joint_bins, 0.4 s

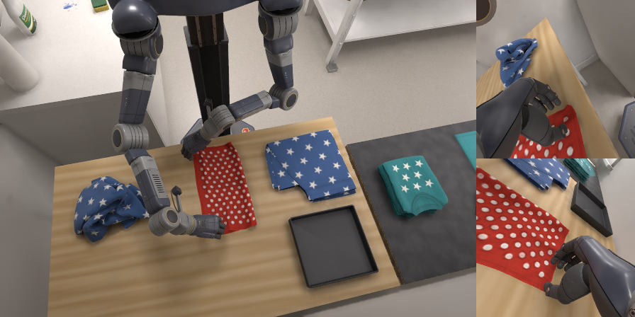R joints 24 55 -54 46 77 -76 -76, 587 -134 838, 0 0 -100, 14 99 0, 34, tips 15 22 124, 21 72 126, 4 71 126, -13 72 122, -28 73 109. L joints 11 20 -72 101 32 -71 -20, 276 -131 839, -1 0 -100, -8 100 0, 35, tips 14 -22 124, 22 -71 126, 4 -72 125, -12 -71 122, -27 -73 109. Torso joints 609. Base. Camera 781 -87 1852, -39 10 -92, 22 97 1

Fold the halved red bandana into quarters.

127 127 128 126 128 129 126 89 128 128 128 128 128 128 128 128 128 128 128 128 128 128 128 128 127 128 126 128 130 126 88 129 127 129 128 128 128 128 128 128 128 128 128 128 128 128 128 128 128 128
